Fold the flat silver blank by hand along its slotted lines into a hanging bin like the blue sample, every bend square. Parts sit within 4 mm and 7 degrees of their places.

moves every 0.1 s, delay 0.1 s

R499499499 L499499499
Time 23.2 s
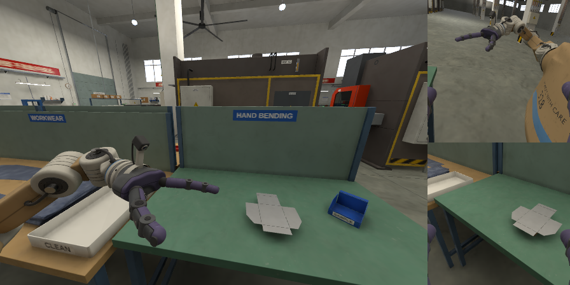C516 R582548279449529581585504552126t500426646i500574647e631546169 L492538297589507456458478412126t500575646i500426647e383563305 E525516

E493510
E477535
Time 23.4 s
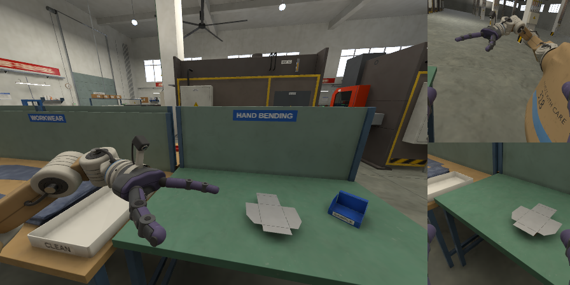C516 R582548279449529581585504552126t500426646i500574647e631546169 L492538297589507456458478412126t500575646i500426647e382563305 E525516

E456569
E437598
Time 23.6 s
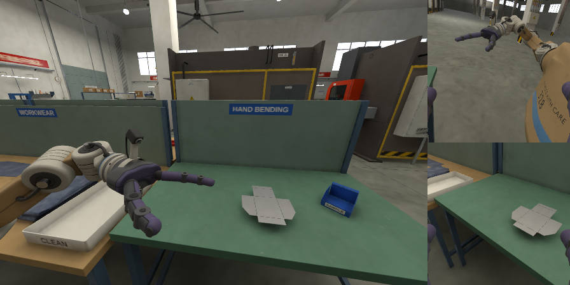C520 R579546282446529579583504556126t500426646i500574647e633544176 L489537297591507460462478410126t500575646i500426647e379562300 E523520

E429611
E434602
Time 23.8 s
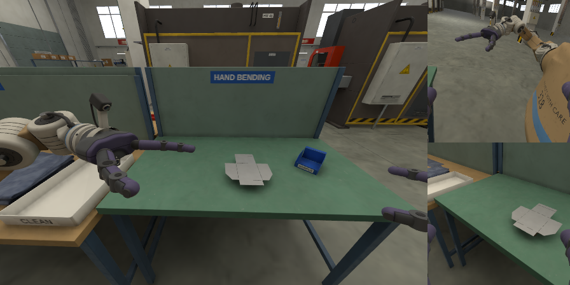C532 R571542293436529571575504566126t500426646i500574647e639539195 L479532295596507472474478406126t500575646i500426647e370557284 E515532

E452573
hold
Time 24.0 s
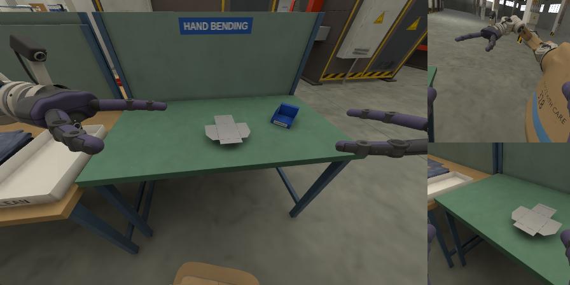C545 R561537305426529561565504576126t500426646i500574647e642535217 L470527294599507486488478403126t500575646i500426647e364552267 E507544

hold
hold
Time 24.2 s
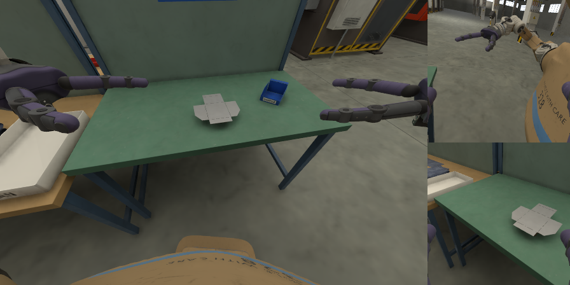C549 R557535309423529557560504580126t500426646i500574647e643533226 L466525293599507492494478403126t500575646i500426647e362550260 E503549

hold
hold
hold
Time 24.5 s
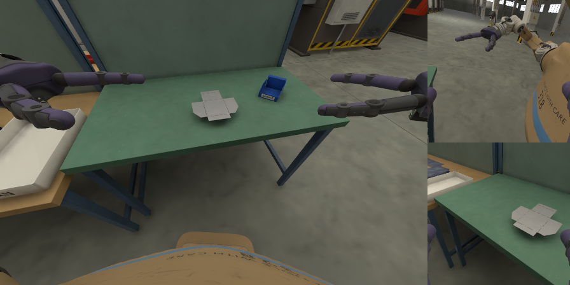C550 R556535310423529556560504580126t500426646i500574647e643533227 L466525293599507493494478403126t500575646i500426647e362550259 E503550

hold
B502500500
B508500500
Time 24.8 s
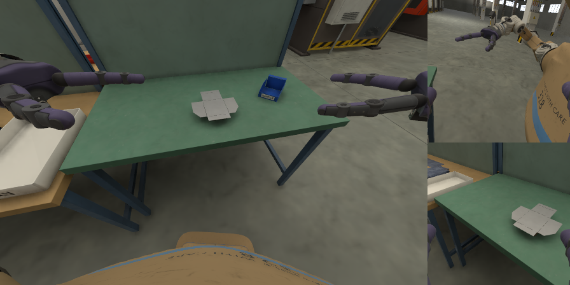C550 R556535310423529556560504580126t500426646i500574647e643533227 L466525293599507493494478403126t500575646i500426647e362550259 E503550

B517500500
B525500500
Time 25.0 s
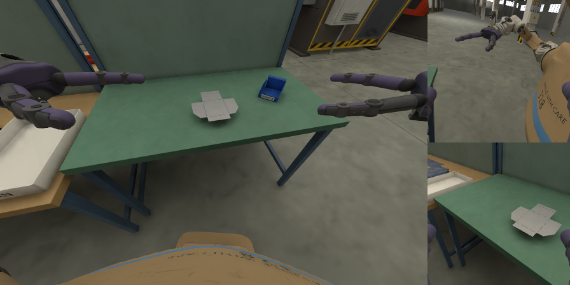C550 R556535310423529556560504580126t500426646i500574647e643533228 L466525293599507493494478403126t500575646i500426647e362550259 E503550

B532500501
B538500501
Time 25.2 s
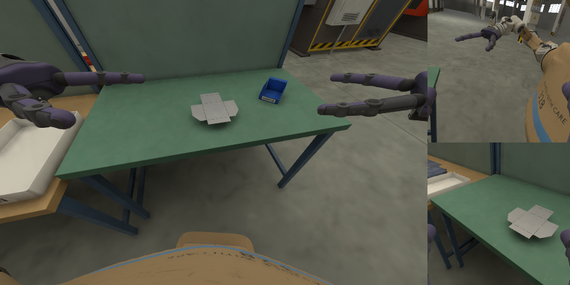C550 R556535310423529556560504580126t500426646i500574647e643533227 L466525293599507493494478403126t500575646i500426647e362550258 E503550

B543500500
B548500500
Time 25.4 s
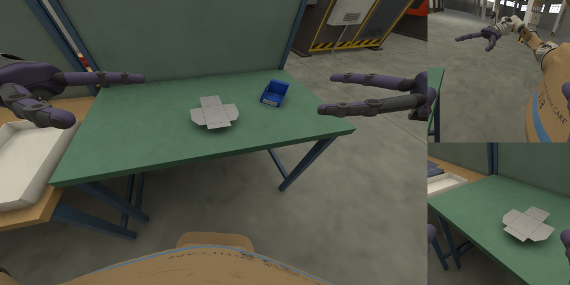C550 R556535310423529556560504580126t500426646i500574647e643533226 L466525293599507493494478403126t500575646i500426647e362550257 E503550

B549500501
B550500501
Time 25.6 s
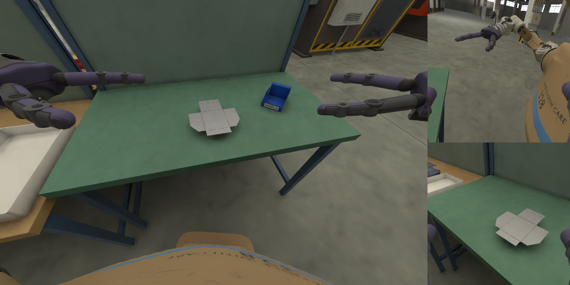C550 R556535310423529556560504580126t500426646i500574647e643533225 L466525293599507493494478403126t500575646i500426647e362550257 E503550

B548500500
B546500500
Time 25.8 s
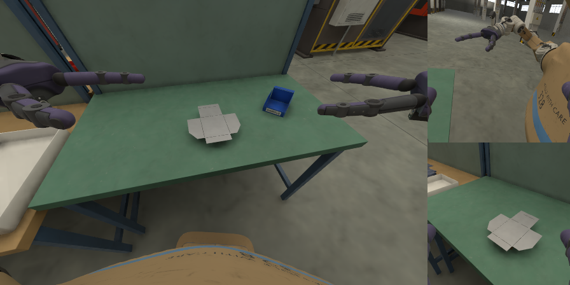C550 R556535310423529556560504580126t500426646i500574647e643533225 L466525293599507493494477403126t500575646i500426647e362550256 E503550

B541500501
B536500501
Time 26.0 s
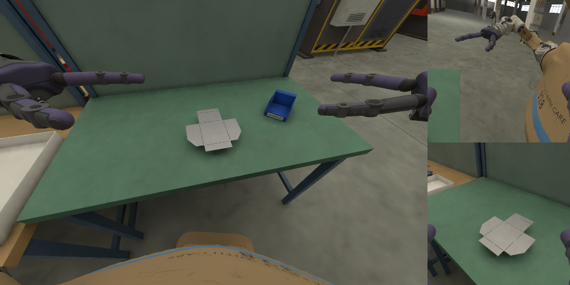C550 R556535310423529556560504580126t500426646i500574647e643533225 L466525293599507493494478403126t500575646i500426647e361550256 E503550

B529500500
B521500500
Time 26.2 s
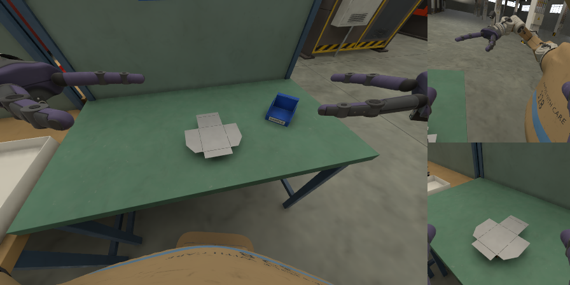C550 R556535310422529556560504580126t500426646i500574647e643532225 L466525293599507493494477403126t500575646i500426647e361550257 E503550

B513500500
hold
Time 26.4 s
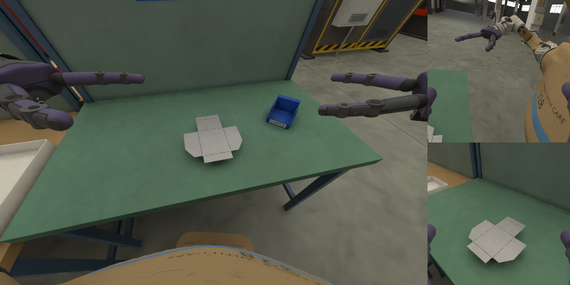C550 R556535309422529556560504580126t500426646i500574647e643532225 L466525292599507493494477403126t500575646i500426647e361550257 E503550

hold
R501499498
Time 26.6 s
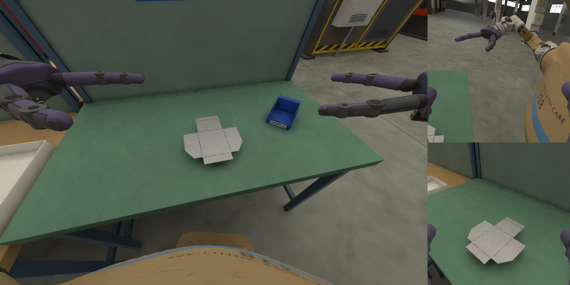C550 R556535309422529556560504580126t500426646i500574647e643532226 L466525292599507493494478403126t500575646i500426647e361550258 E503550

hold
hold
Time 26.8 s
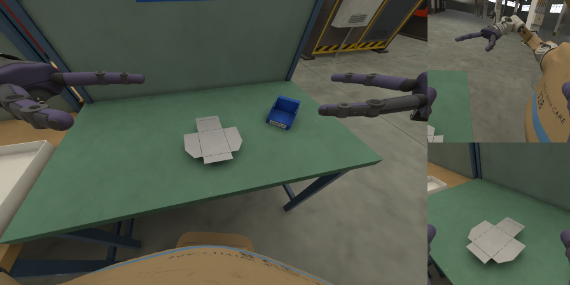C550 R556535310423529556560504580126t500426646i500574647e643532227 L466525293599507493494478403126t500575646i500426647e362550259 E503550

hold
hold
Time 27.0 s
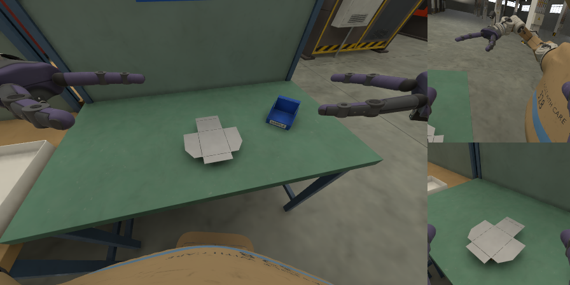C550 R556535310422529556560504580126t500426646i500574647e643533227 L466525293599507493494477403126t500575646i500426647e362550259 E503550

hold
R499502500498501501500t500509500i500491500 L501503502499498501500t500491500i500510500
R497506502496501501500t500512500i500488500 L503507507498496502500t500488500i500512500
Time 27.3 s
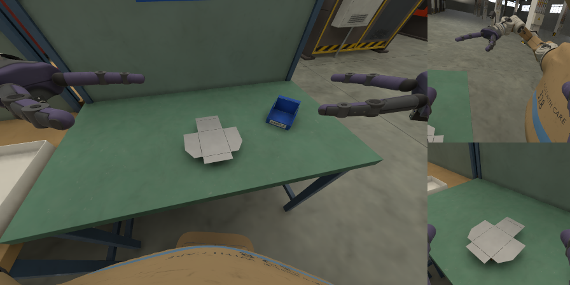C550 R556535310422529556560504580126t500426646i500574647e643533227 L466525293599507493494478403126t500575646i500426647e362550259 E503550

R495513505493502502500t500511500i500489500 L507515515497492503500t500489500i500511500
R493519508489503504500t500508499i500490499 L510522523496488504500t500492500i500511500
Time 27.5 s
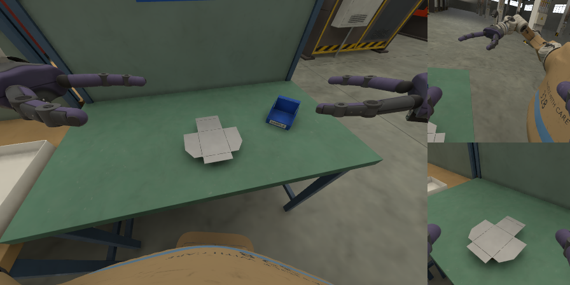C550 R556536310423530556560507580116t500434647i500566647e643534229 L466527295600508495497476403116t500567646i500434647e362550259 E503550

R490524509486505505500t500506500i500489500 L512527528494485505500t500493500i500511500
R488527509485505505500t500505500i500489500 L513529530493484506500i500511500
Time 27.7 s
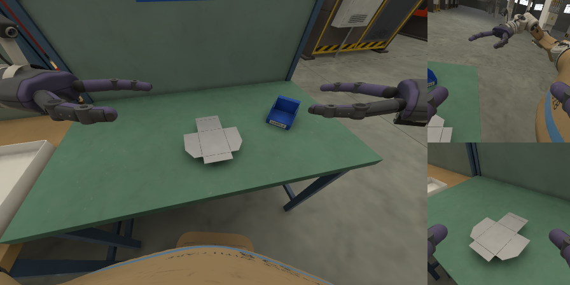C550 R554541312423532555561515578104t500439646i500560647e643537233 L469532300599511503505473404105t500561646i500440647e363551261 E503550

R486530508484505505500t500506500i500488500 L514531532493483507500t500494500i500511500
R486530507484505505500t500507500i500489500 L514530532494483507500t500494500i500511500
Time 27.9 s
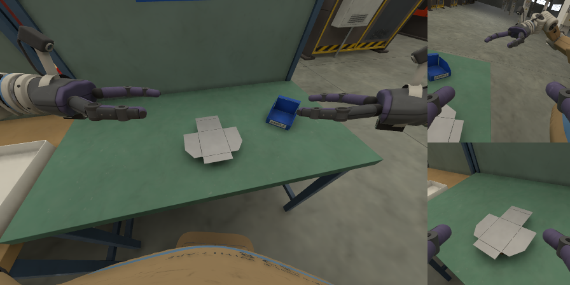C550 R552546314423535554563525573094t500443646i500553647e642542239 L471538306598515513517469406093t500557646i500447647e364553264 E503550

R484530505484506505500t500508500i500489500 L514530532494482507500t500493500i500511500
R483531503484506505500t500508500i500488500 L514531532493482507500t500492500i500511500
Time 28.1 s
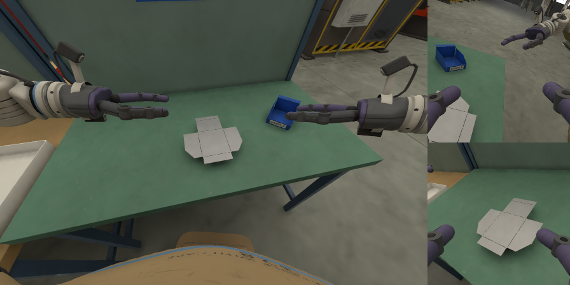C550 R549553316424538552564536567083t500447646i500546647e641546244 L474545313595520523529466411083t500553646i500454647e367556269 E503550

R481531501484505505500t500508500i500488500 L514531532493482507500t500492500i500512500
R481530500484505505500t500508500i500488500 L514530532493482507500t500492500i500512500
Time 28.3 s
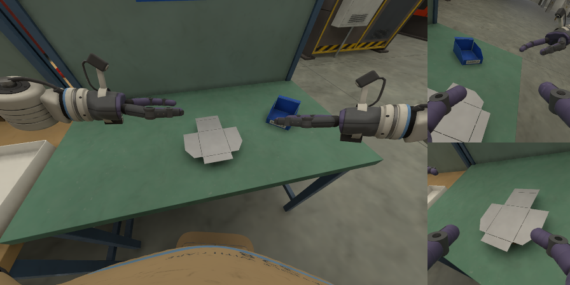C550 R545560317424541551565546560071t500452646i500540647e639550249 L477551321591526533541463417072t500549646i500460647e371558274 E503550

R481530498484505505500t500508500i500488500 L514530532493482507500t500492500i500512500
R480530495484505506500t500511500i500488500 L515531532494482506500t500491500i500513500
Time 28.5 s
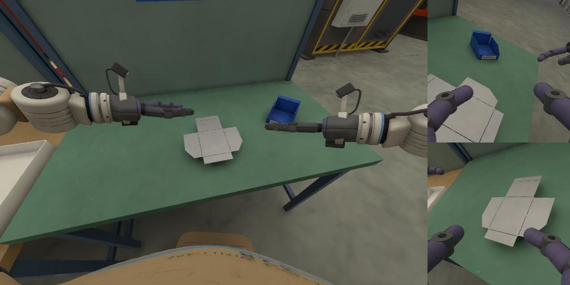C550 R541567318424544549565555552059t500457646i500532647e636554254 L480558328585532542552461424060t500544646i500467647e376560280 E503550

R480528493484505506500t500512500i500494500 L515531532494482506500t500488500i500506500
R479528492484506505500t500512500i500495500 L515532533493482507500t500488500i500506500
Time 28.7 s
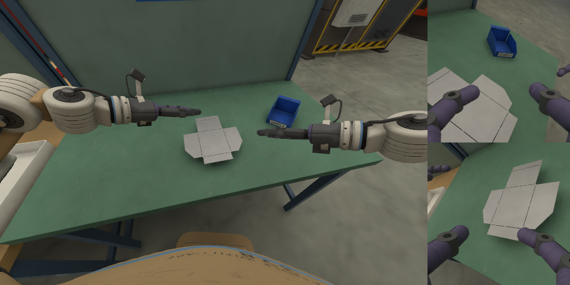C550 R537573317424546546564564543047t500462646i500525647e634558256 L483565334578538550562460433048t500538646i500474647e382562285 E503550

R480526492485505505500t500512500 L515530532493483507500t500487500
R480526491485505505500t500503499i500493498 L516530530493483507500t500497499i500506498
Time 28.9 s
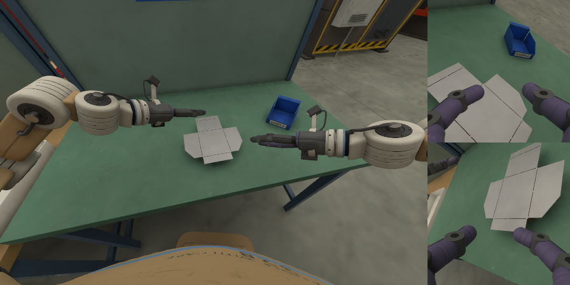C550 R533579315424548543563571532036t500470646i500523647e631562259 L486572342570544557572460443037t500530647i500477647e390564291 E503550

R482524493485505505500t500509497i500483494 L515528523494484506500t500491497i500516495
R484522495485505505500t500503499i500496499 L514524517495486505500t500496499i500504499
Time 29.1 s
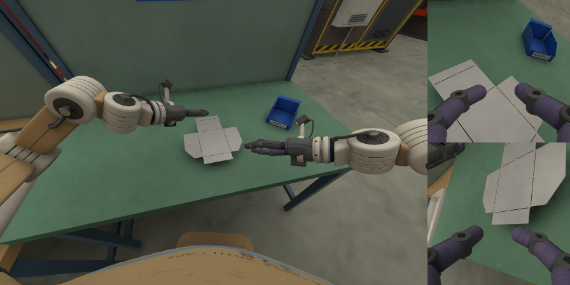C550 R529585314423550541561576522027t500476646i500520647e628566261 L489579348561550562580461453028t500524646i500480647e398565296 E503550

R484523498485505505500t500509498i500493497 L514524514496487505500t500491498i500508497
R484524500485505505500t500500502i500509503 L515524512495487505500t500500501i500492502
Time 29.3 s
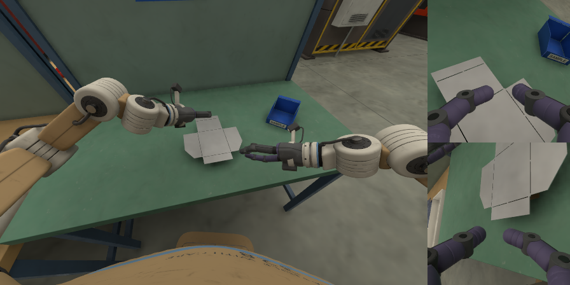C550 R525590313423551538559580511015t500480644i500511644e626569262 L492584352553555565585463463016t500521645i500488644e405565299 E503550

R484525501485505505500 L516525511495487505500i500492502
R485524500485505505500 L516524510495487505500
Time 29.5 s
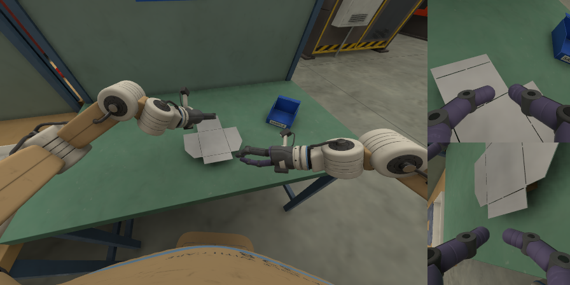C550 R522595313422552535556583500013t500483644i500512644e623573264 L495589355545558568589465472013t500518644i500488644e412566301 E503550

R487519500488504504500 L513520507496489504500t500501501
R491513499492502502500 L508513504498493502500
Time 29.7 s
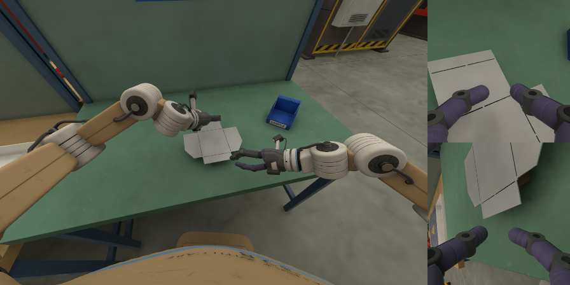C550 R519601313421553532552585489022t500480646i500519646e620576264 L498595358536563569592467481022t500520645i500481646e420566302 E503550

R495506499496501501500 L503506501499496501500
hold
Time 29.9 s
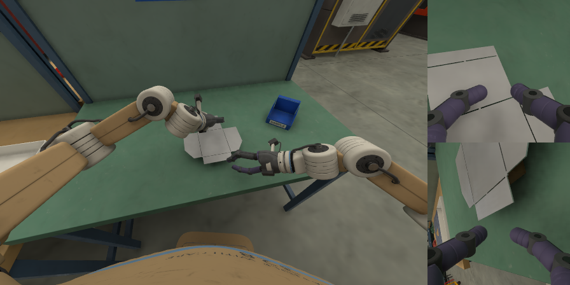C550 R517604313421553530550585483023t500480646i500519646e617578265 L500598359531565570594468487024t500520646i500480646e424566303 E503550

hold
hold
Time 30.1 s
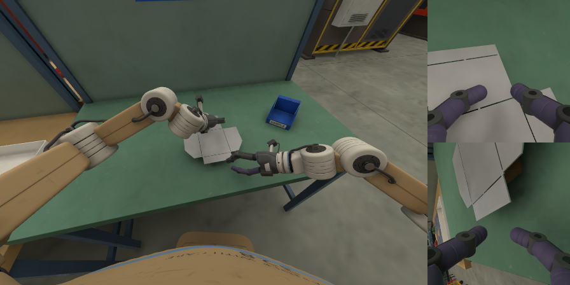C550 R517605313420553529550585481023t500480646i500519646e617579265 L500599359530565570594469488024t500520646i500480646e426566303 E503550

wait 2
R499497499 L499497498
hold
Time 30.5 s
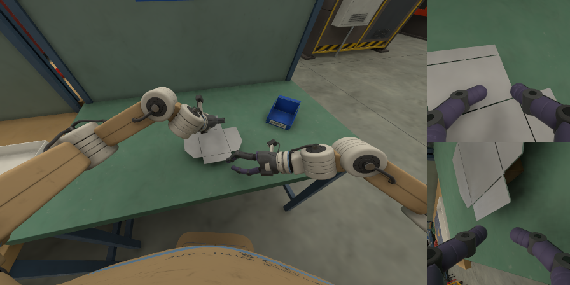C550 R517605313421553529550585481023t500480646i500519646e617579265 L500599359530565570594469488024t500520646i500480646e426566303 E503550

R499497499 L499497498
hold
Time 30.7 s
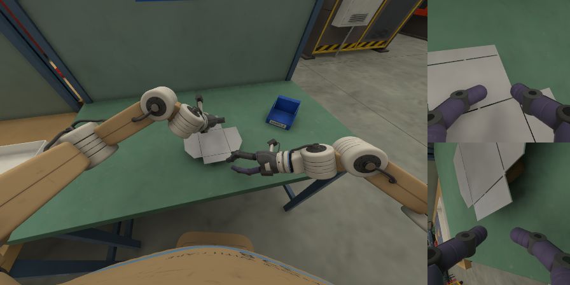C550 R517604313421553529550585481023t500480646i500519646e617578265 L500599359530565570594469488024t500520646i500480646e426566303 E503550

hold
hold
R495504502501500502500
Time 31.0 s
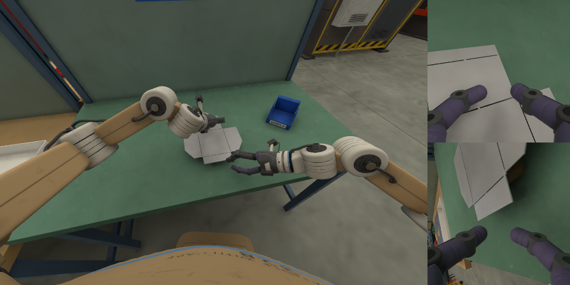C550 R516604313421553529550585481023t500480646i500519646e617578265 L500599359530565570594469488024t500520646i500480646e426566303 E503550

R491508506502500504500t500501500i500499500
R487510509502500506500t500505498i500494498
